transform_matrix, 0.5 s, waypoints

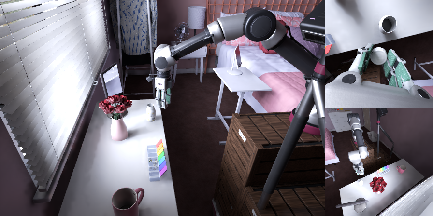R 457 593 135, -1 -1 -100, 86 -51 0, 41. Camera -438 691 667, 84 -9 -53, -10 -100 1
matrix: 0.511 0.859 -0.006 0.457 0.859 -0.511 -0.012 0.593 -0.013 0.001 -1.000 0.135; gripper: 0.041

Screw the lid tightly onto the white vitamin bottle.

matrix: 0.431 0.902 -0.004 0.496 0.902 -0.431 -0.007 0.595 -0.008 -0.001 -1.000 0.145; gripper: 0.032
